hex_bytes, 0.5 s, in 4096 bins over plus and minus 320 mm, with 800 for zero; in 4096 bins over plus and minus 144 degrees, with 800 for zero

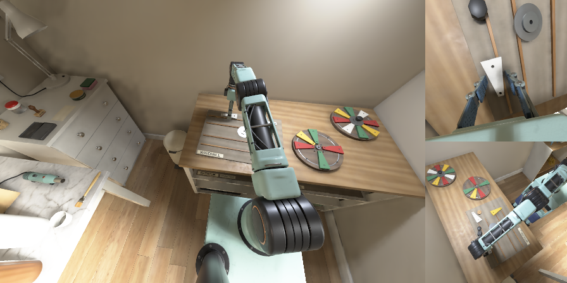R 115 690 662, -3 98 -19, -18 -19 -97, 51. Base. Camera 1507, 0 84 54, 100 0 0

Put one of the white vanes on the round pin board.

801801803800800800C53800800800
